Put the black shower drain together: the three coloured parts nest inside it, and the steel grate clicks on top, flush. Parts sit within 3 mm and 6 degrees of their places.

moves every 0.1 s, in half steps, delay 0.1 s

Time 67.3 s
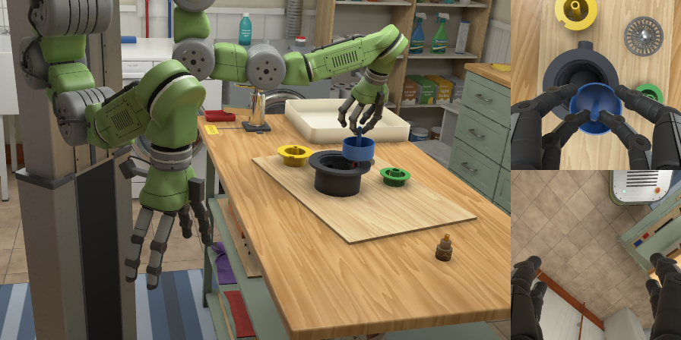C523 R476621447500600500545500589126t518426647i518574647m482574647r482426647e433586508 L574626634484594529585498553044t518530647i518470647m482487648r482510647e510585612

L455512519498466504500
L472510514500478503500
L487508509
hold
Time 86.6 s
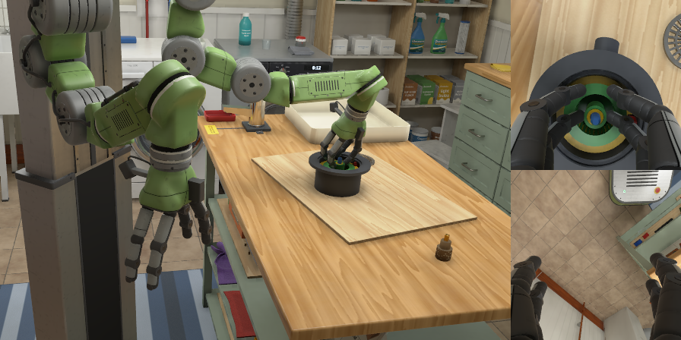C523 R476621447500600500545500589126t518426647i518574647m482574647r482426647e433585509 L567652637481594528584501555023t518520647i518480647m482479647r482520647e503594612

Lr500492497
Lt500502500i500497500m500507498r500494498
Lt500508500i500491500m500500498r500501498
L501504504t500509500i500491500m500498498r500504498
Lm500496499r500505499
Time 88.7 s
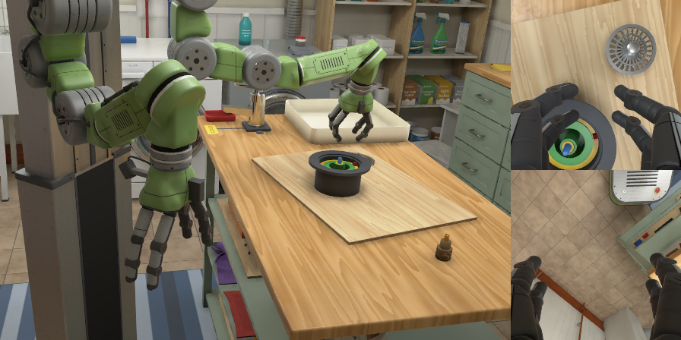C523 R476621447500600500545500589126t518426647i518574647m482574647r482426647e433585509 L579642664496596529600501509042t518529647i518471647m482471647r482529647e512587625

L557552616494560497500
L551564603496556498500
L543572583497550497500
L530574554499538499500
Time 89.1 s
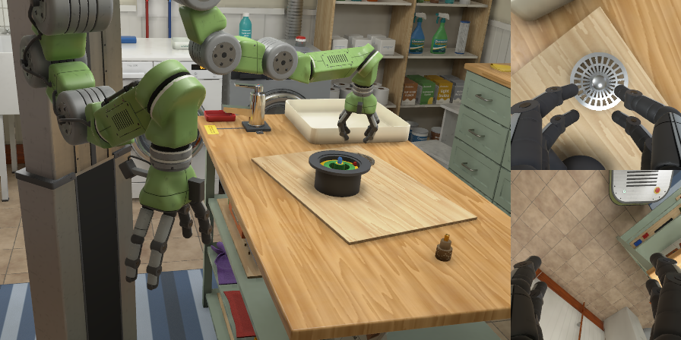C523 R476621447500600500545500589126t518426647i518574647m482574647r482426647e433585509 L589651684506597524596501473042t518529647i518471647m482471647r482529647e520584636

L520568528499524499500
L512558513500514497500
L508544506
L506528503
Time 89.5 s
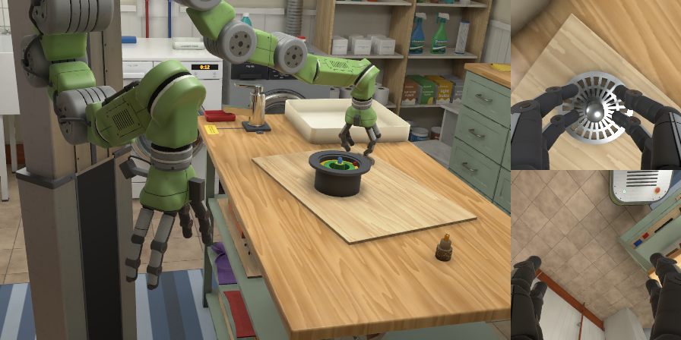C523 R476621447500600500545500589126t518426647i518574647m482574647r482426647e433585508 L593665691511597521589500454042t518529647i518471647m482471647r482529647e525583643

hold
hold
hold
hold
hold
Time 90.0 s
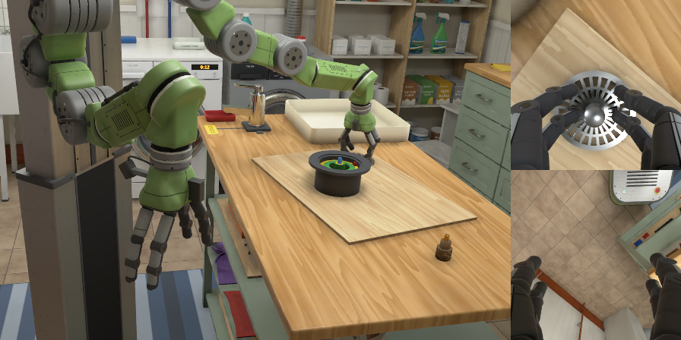C523 R476621447500600500545500589126t518426647i518574647m482574647r482426647e433585509 L593667691512597522589500454042t518529647i518471647m482471647r482529647e525584643

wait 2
Lm500509501r500491501
hold
Lm500510500r500490500
Lm500509499r500491499
Lm500512498
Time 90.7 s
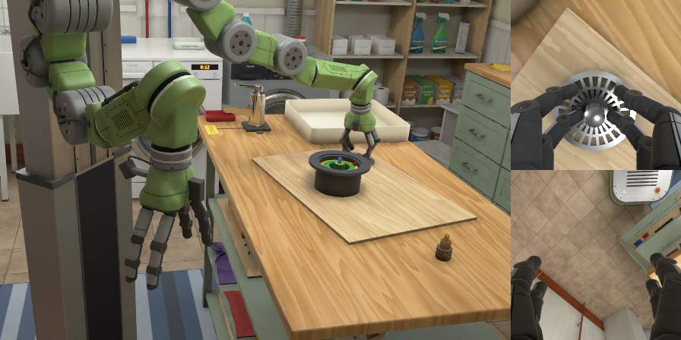C523 R476621447500600500545500589126t518426647i518574647m482574647r482426647e433585509 L593667691512597522589500454042t518529647i518471647m482478648r482521647e525584643

Lm500512498r500490499
Lm500512497r500489498
Lm500511497
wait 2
L505496506
L504480504500498500500
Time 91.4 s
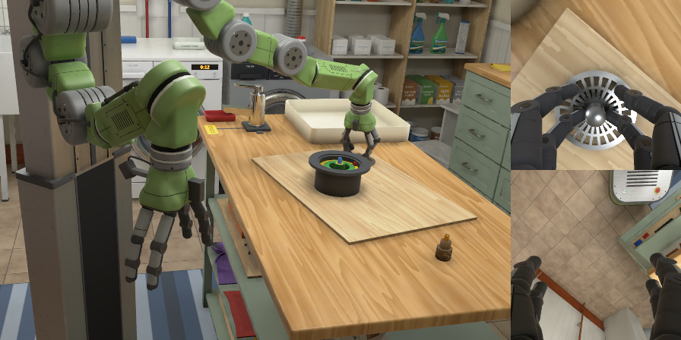C523 R476621447500600500545500589126t518426647i518574647m482574647r482426647e433585509 L593666691512597522589500454042t518529647i518471647m482481648r482520649e525584642

L502458496500492500500
L492440483499486501500
L480428461499478501500
L471422442499470501500
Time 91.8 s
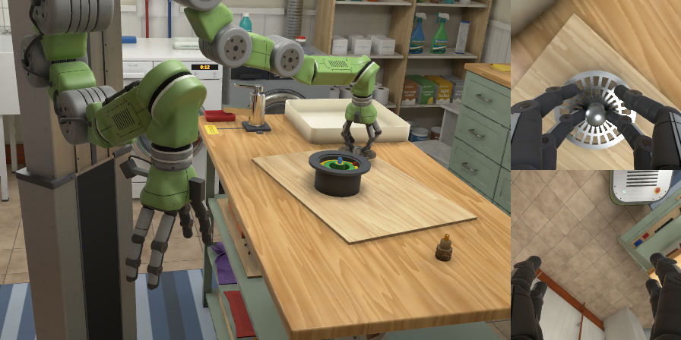C523 R476621447500600500545500589126t518426647i518574647m482574647r482426647e433585509 L592656688510597522592500460042t518529647i518471647m482481648r482520649e520585637

L462430421499466501500
L457444409499464501500
L453464402499462501500
L452476397499462501500
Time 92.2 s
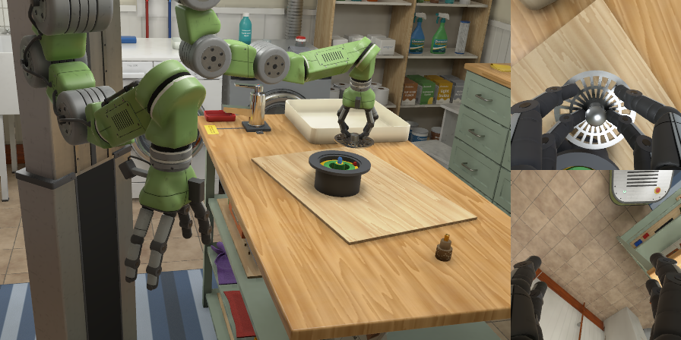C523 R476621446500600500545500589126t518426647i518574647m482574647r482426647e433585509 L583642670505597524599499484042t518529647i518471647m482481648r482520649e509587625

L454490396497462503500
L455498400497464503500
L460504415498468504500
L468508429497474503500
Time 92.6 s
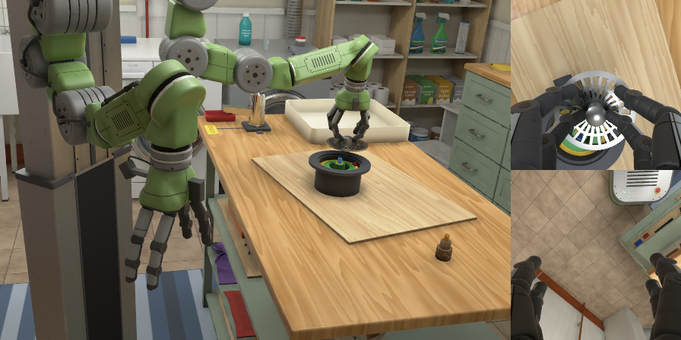C523 R476621447500600500545500589126t518426647i518574647m482574647r482426647e433585509 L573639647499597524600499510042t518529647i518471647m482481648r482520649e500590615

L478508452499482501500
L486508470499488501500
L493506487
L499504499499498501500
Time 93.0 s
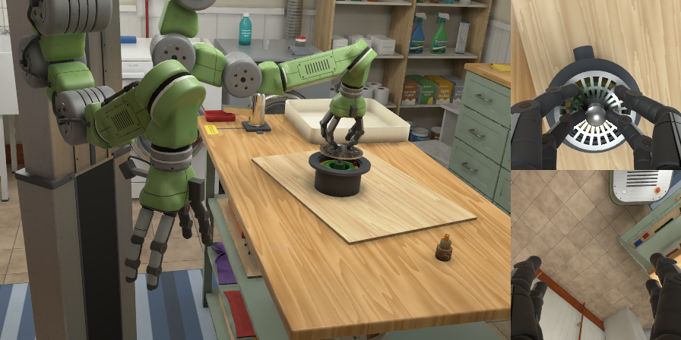C523 R476621447500600500545500589126t518426647i518574647m482574647r482426647e433585509 L568640637495597524598500522042t518529647i518471647m482481648r482520649e497591612

hold
hold
L500512503
L500520503
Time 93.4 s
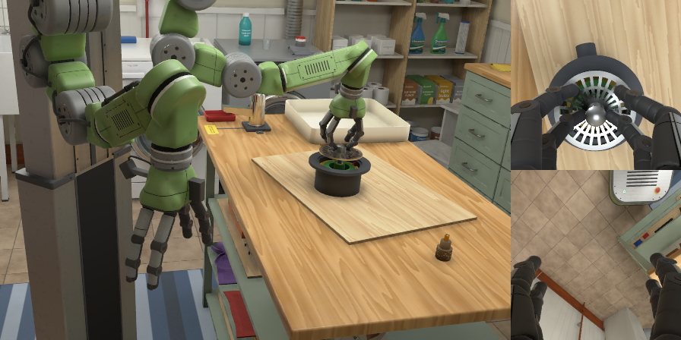C523 R476621447500600500545500589126t518426647i518574647m482574647r482426647e433585509 L568640637495597523598500522042t518529647i518471647m482481648r482520649e497591612

L501528501
L503532503
L500528503
L500520503
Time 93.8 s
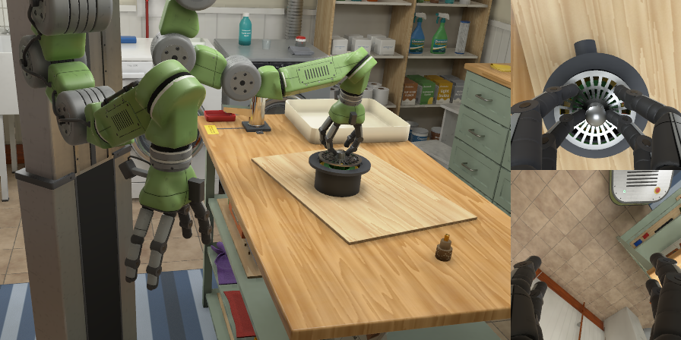C523 R476621447500600500545500589126t518426647i518574647m482574647r482426647e433585509 L568646637494597523598500522042t518529647i518471647m482481648r482520649e497594612

hold
hold
hold
hold
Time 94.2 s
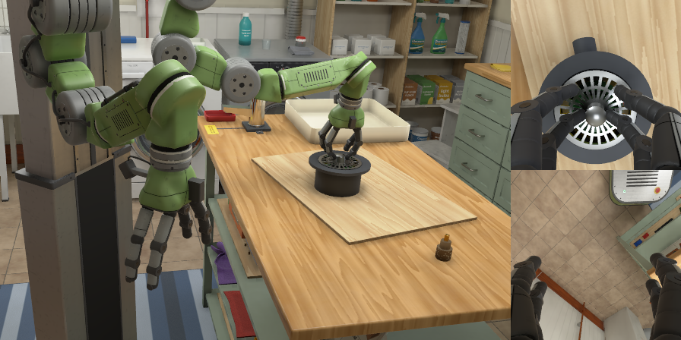C523 R476621447500600500545500589126t518426647i518574647m482574647r482426647e433585509 L568647637495597523598500522042t518529647i518471647m482481648r482520649e497594612

L500512503
L497520503
L497528503
L496534501
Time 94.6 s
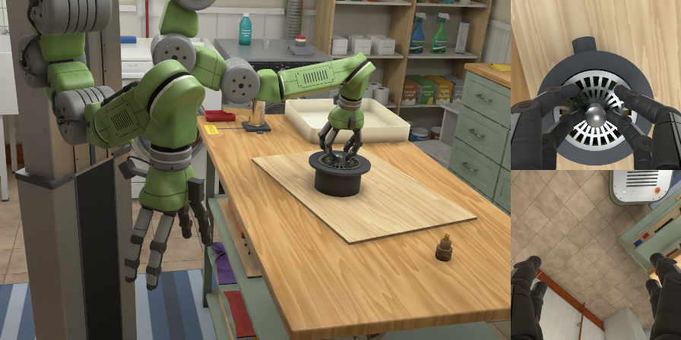C523 R476621446500600500545500589126t518426647i518574647m482574647r482426647e433585509 L568648637496597523598499522042t518529647i518471647m482481648r482519648e497595612

L496540501
L496544501m500508498r500492498
L494546500m500508499
L494544500
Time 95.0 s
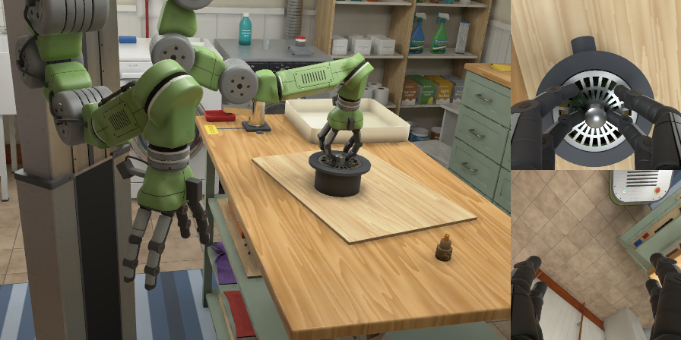C523 R476621446500600500545500589126t518426647i518574647m482574647r482426647e433586508 L568648637497597523598498522042t518529647i518471647m482480646r482520647e497595613

L496534501
L497522500
L499510501
L500498503
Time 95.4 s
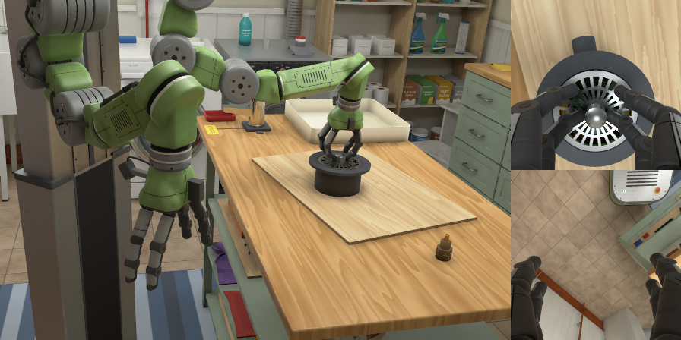C523 R476621447500600500545500589126t518426647i518574647m482574647r482426647e433586508 L568648637495597522598500522042t518529647i518471647m482481647r482520648e497595613

L500492503
L500490503m500509498
L500492503
Lm500509498r500494498
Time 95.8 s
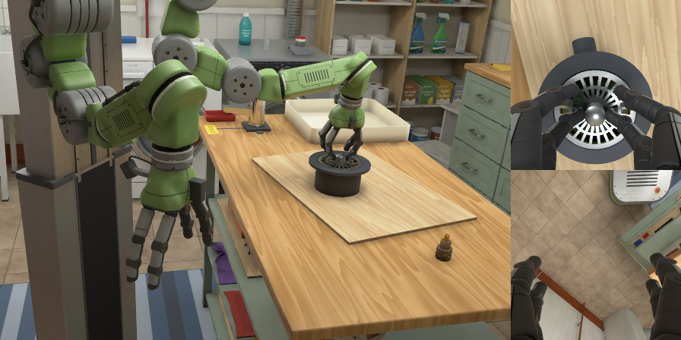C523 R477621447500600500545500589126t518426647i518574647m482574647r482426647e433585509 L568647637494597523598500522042t518529647i518471647m482480649r482519648e497594612

Lm500508498r500494499
Lm500507499
Lm500505499r500495499
Lm500502499r500498499
Lm500500499r500500499
Lt500502500i500498500m500499499r500501499
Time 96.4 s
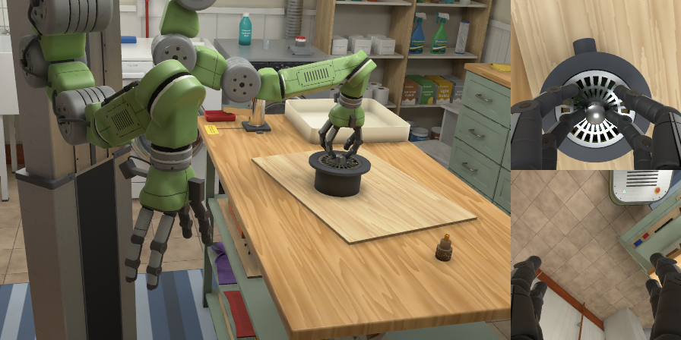C523 R476621447500600500545500589126t518426647i518574647m482574647r482426647e433585509 L568646637495597523598500522042t518529647i518471647m482479649r482521649e497594612

Lt500503500i500497500m500498500r500502500
Lt500504500i500496500m500498500r500503500
Lt500506500i500494500m500494499r500507499
Lt500510500i500490500m500486498r500515499
Lt500514500i500485500m500479498r500520499
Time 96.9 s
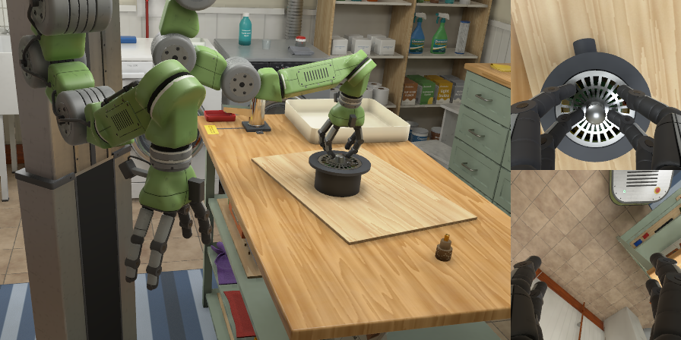C523 R476621447500600500545500589126t518426647i518574647m482574647r482426647e433585509 L568646637495597523598500522053t518535647i518466647m482475648r482525648e497594612

Lt500516500i500483500m500478499r500521499
Lt500517500i500481500m500479499r500520499
Lt500517500i500481500m500481499r500519499
Lt500517500i500481500m500482500r500518500
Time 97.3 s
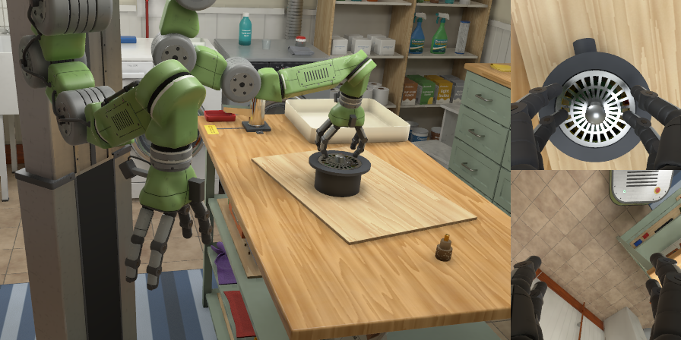C523 R476621447500600500545500589126t518426647i518574647m482574647r482426647e433585509 L568646637495597523598500522093t518555647i518446647m482450647r482550647e497594612

Lt500516500i500483500m500482500r500518500
Li500490499m500484499r500516499
Lm500490499r500510499
Lm500496500
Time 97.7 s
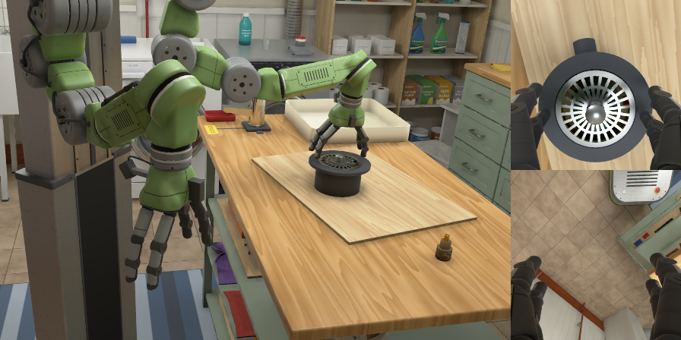C523 R476621447500600500545500589126t518426647i518574647m482574647r482426647e433585509 L568646637495597523598500522126t518573647i518427647m482428646r482572647e497594612

hold
L500502503
L500490503
L501476501
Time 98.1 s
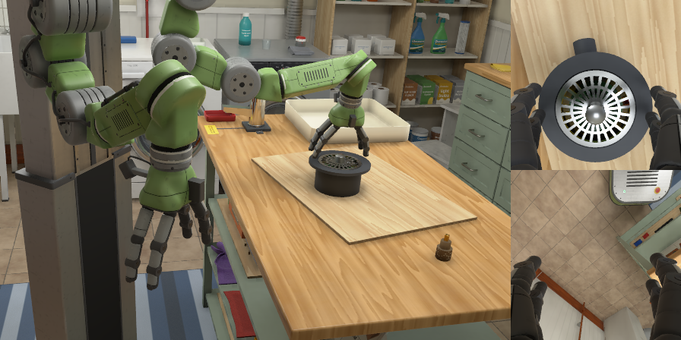C523 R476621447500600500545500589126t518426647i518574647m482574647r482426647e433585509 L568646637495597523598500522126t518574647i518426646m482426647r482574646e497593612

L504466496
L509460486
L521458464
L534458442
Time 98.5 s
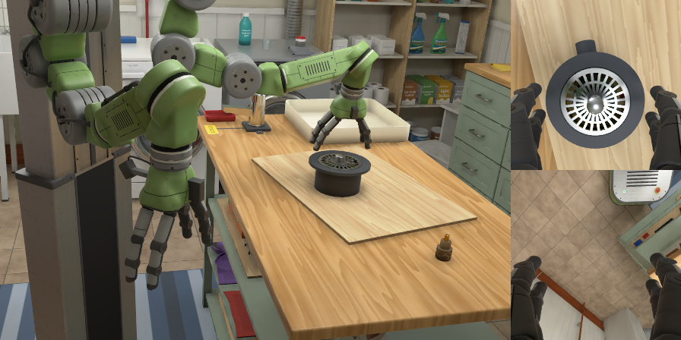C523 R476621447500600500545500589126t518426647i518574647m482574647r482426647e433585509 L569637634495597523598500522126t518574647i518426646m482426647r482574646e499589612

R500502506 L538462432
L538466435
L529478452
L518486470500500500500
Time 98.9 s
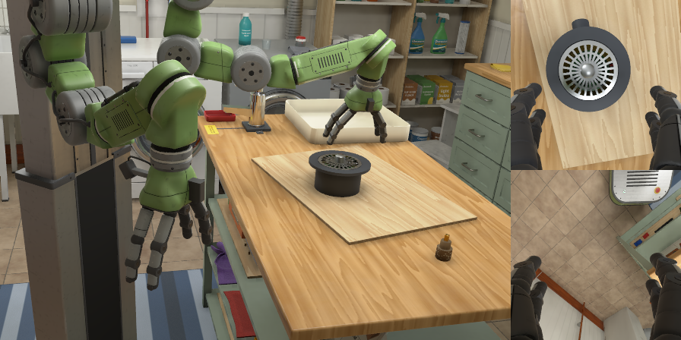C523 R476621447500600500545500589126t518426647i518574647m482574647r482426647e433585509 L576630622495597524598500522126t518574647i518426646m482426647r482574646e505585609

L506494489
L501500499
hold
hold
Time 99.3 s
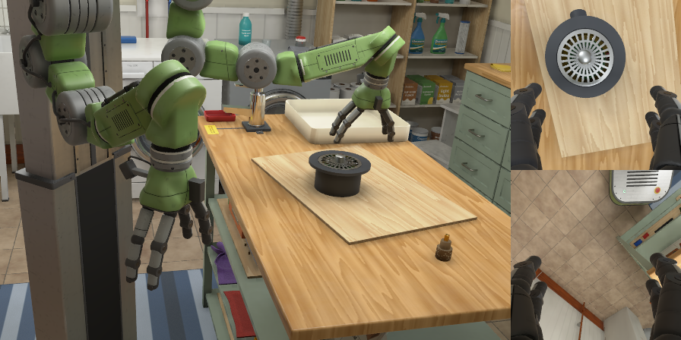C523 R476621447500600500545500589126t518426647i518574647m482574647r482426647e433585509 L579627617494597524597500522126t518574647i518426646m482426647r482574646e507583607

hold
hold
hold
hold
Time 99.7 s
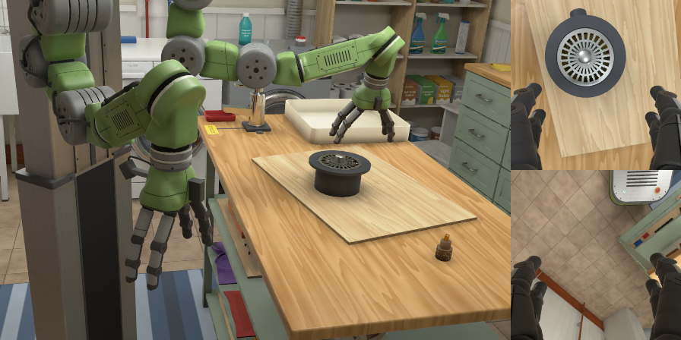C523 R476621447500600500545500589126t518426647i518574647m482574647r482426647e433585509 L579628617495597524597500522126t518574647i518426646m482426647r482574646e507583607

hold
hold
hold
hold
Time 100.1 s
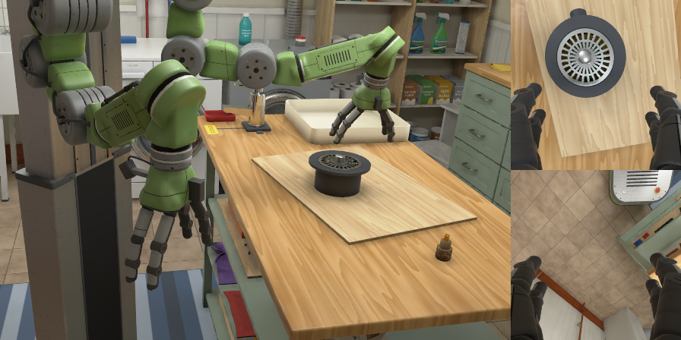C523 R476621447500600500545500589126t518426647i518574647m482574647r482426647e433585509 L579628617495597524597500522126t518574647i518426646m482426647r482574646e507583607

done
